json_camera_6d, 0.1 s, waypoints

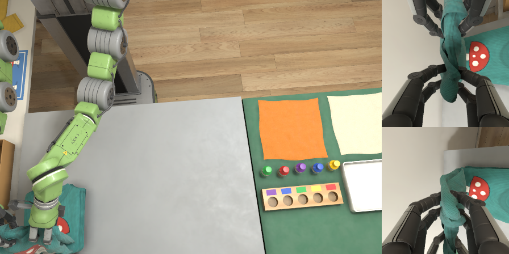R -536 331 883, 18 79 58, -9 -58 81, 3, tips 18 -5 147, 18 13 148, -18 12 148, -18 -7 146. L -430 317 884, -30 79 53, -8 -58 81, 4, tips 19 16 146, 18 -4 144, -18 -8 145, -18 12 147. Base. Camera 1179, 0 -32 -95
{"right": {"position": [-0.536, 0.331, 0.883], "rotation": [-0.979, 0.198, 0.039, -0.085, -0.579, 0.811], "gripper": 0.003, "thumb": [0.018, -0.005, 0.147], "index": [0.018, 0.013, 0.148], "middle": [-0.018, 0.012, 0.148], "ring": [-0.018, -0.007, 0.146]}, "left": {"position": [-0.430, 0.317, 0.884], "rotation": [-0.950, -0.199, -0.240, -0.084, -0.579, 0.811], "gripper": 0.004, "thumb": [0.019, 0.016, 0.146], "index": [0.018, -0.004, 0.144], "middle": [-0.018, -0.008, 0.145], "ring": [-0.018, 0.012, 0.147]}, "base": [0.000, 0.000, 0.000]}

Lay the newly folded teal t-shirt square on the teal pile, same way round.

{"right": {"position": [-0.536, 0.331, 0.884], "rotation": [-0.981, 0.187, 0.049, -0.071, -0.586, 0.807], "gripper": 0.000, "thumb": [0.019, 0.028, 0.124], "index": [0.018, -0.035, 0.113], "middle": [-0.018, -0.034, 0.114], "ring": [-0.018, 0.035, 0.114]}, "left": {"position": [-0.429, 0.317, 0.885], "rotation": [-0.950, -0.207, -0.232, -0.073, -0.576, 0.814], "gripper": 0.000, "thumb": [0.019, 0.004, 0.141], "index": [0.018, 0.012, 0.136], "middle": [-0.018, 0.011, 0.135], "ring": [-0.018, -0.010, 0.136]}, "base": [0.001, -0.001, 0.000]}
